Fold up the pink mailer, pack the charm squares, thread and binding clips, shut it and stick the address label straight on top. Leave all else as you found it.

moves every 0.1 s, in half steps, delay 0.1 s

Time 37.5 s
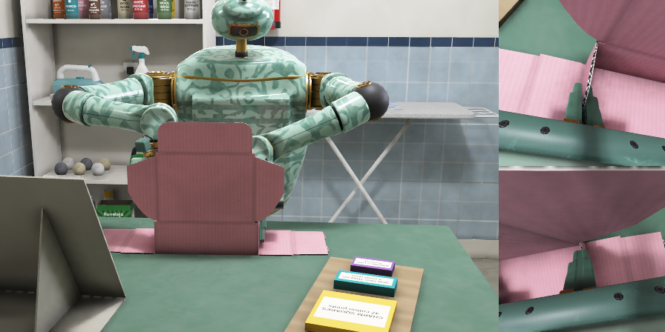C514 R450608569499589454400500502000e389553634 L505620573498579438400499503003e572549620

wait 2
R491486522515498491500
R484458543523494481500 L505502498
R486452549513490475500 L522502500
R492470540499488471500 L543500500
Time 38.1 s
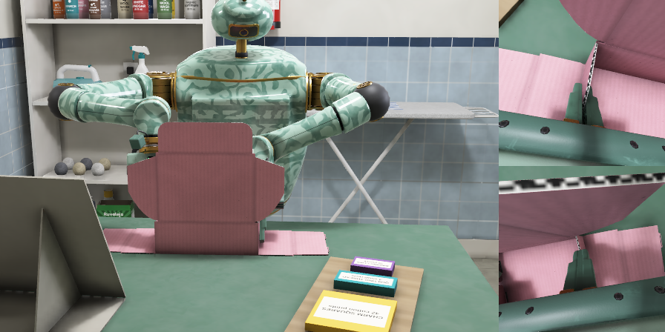C514 R447602575508593463400508499000e382551639 L505620572498579439400499503003e574549620

R497490523495488470500 L566500501
R498496506498488469500 L582498499
R500502500499488471500 L591498501
R498504499498490473500 L592498501e576494536
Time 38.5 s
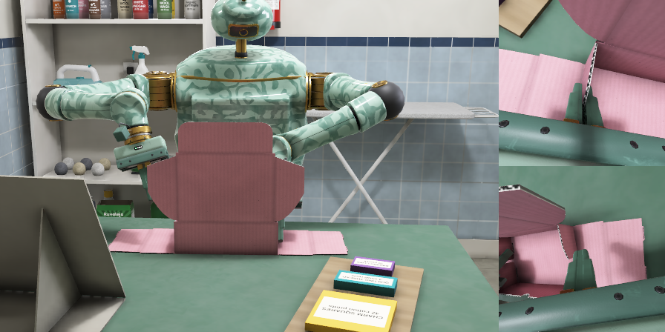C514 R447600579531588464405530490000e374556648 L520619573498579438400499503003e588549626

R494508498497490475500 L590500502e575494539
R492514499497492477500 L585502503501498503500e572500545
R494530500498494480500 L573504502500498506500e564504544
R493542501498494484500 L556502501500500511500
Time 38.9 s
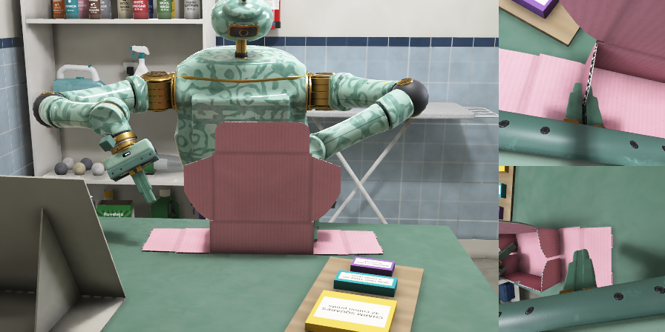C514 R446603579548580465412546484000e371561653 L539619573497579438400498503003e603549635

R491554501500496489500 L530504500499500513500
R492556499500498494500 L511504500500500511500
R494552500500498496500 L502504501499500508500
R497544501 L500504500500500504500
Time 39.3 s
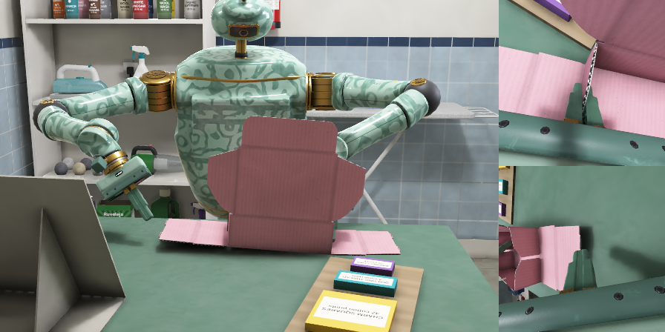C514 R444615579555577467417552481000e370567655 L544619573491578438400490503003e609550640

R500524500
R500508500
hold
hold
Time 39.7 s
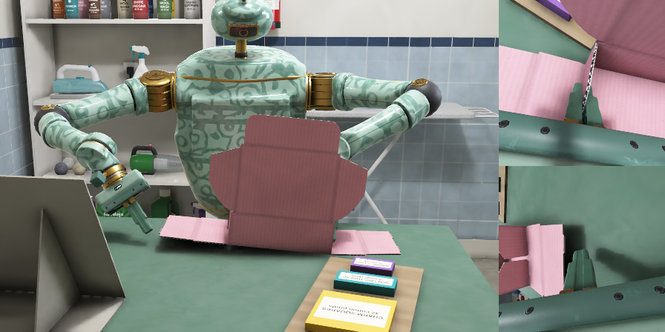C514 R444619579556576467417553481000e370569655 L544619573490578438401489503003e609550640

hold
hold
R502498501
R502496501
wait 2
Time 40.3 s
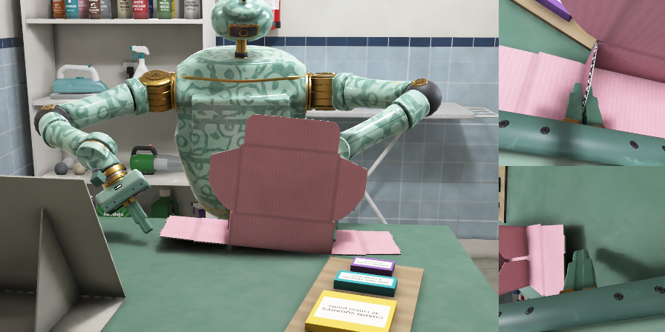C514 R444619579556576467417553481000e370568655 L544619573490578438401490503003e609550640

hold
R530510500 L499504502500500504500
R559512498
R556472500e519488471 L500504500501500498500
R534426501500500500515e508466482 L498504499499500491500
